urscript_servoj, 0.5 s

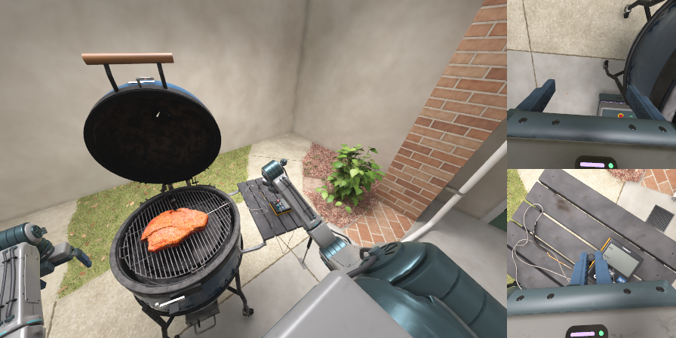R joints 19 30 104 5 -108 60, 570 -498 85, 23 -42 -88, -90 -44 -2, 10. L joints 43 9 63 7 -106 -4, 713 335 19, 0 0 -100, 0 -100 0, 110. Torso joints 714. Camera 127 -50 656, 67 -46 -58, -56 -83 0
servoj([0.3270, 0.5229, 1.8221, 0.0907, -1.8815, 1.0534]) # right
rq_move(232) # right
servoj([0.7512, 0.1624, 1.1030, 0.1221, -1.8577, -0.0772]) # left
rq_move(0) # left
set_torso([0.714])

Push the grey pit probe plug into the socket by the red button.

servoj([0.3065, 0.4323, 1.8536, -0.0134, -1.9617, 1.1237]) # right
rq_move(254) # right
servoj([0.7505, 0.1630, 1.1041, 0.1230, -1.8578, -0.0770]) # left
